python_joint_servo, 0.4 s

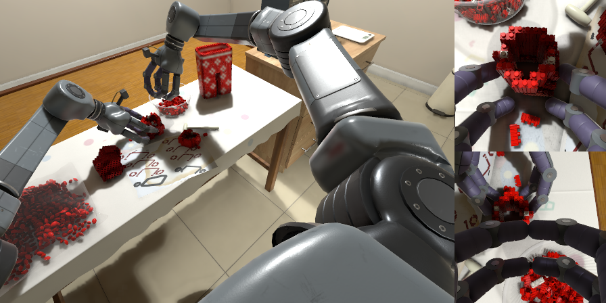R joints 100 45 -126 46 -31 74 168, 781 -334 837, 9 52 -85, 100 -4 8, 0, tips 22 -9 156, 22 7 156, -22 11 157, -22 -11 157. L joints 73 -8 -76 23 -76 63 -160, 753 -247 751, 1 -62 -79, -100 -2 -1, 59, tips 22 38 176, 22 -40 177, -22 -28 174, -22 28 174. Torso joints 488. Camera 108 -54 1308, 49 -45 -75, -68 -73 0
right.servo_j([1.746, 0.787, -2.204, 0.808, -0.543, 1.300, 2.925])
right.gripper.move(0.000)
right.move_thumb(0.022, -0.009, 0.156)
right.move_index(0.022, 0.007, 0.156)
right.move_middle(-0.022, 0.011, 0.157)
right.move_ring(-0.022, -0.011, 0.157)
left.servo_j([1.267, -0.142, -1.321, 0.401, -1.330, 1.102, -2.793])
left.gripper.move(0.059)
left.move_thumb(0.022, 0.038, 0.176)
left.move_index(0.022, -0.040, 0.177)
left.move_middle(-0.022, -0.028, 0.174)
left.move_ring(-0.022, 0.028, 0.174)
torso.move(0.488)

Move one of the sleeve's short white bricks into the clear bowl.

right.servo_j([1.672, 0.732, -2.203, 0.641, -0.532, 1.281, 2.852])
right.move_thumb(0.022, -0.009, 0.155)
right.move_index(0.022, 0.005, 0.155)
right.move_middle(-0.022, 0.007, 0.155)
right.move_ring(-0.022, -0.007, 0.155)
left.servo_j([1.268, -0.143, -1.321, 0.398, -1.330, 1.103, -2.794])
left.gripper.move(0.045)
left.move_thumb(0.022, 0.031, 0.175)
left.move_index(0.023, -0.027, 0.175)
left.move_middle(-0.022, -0.027, 0.174)
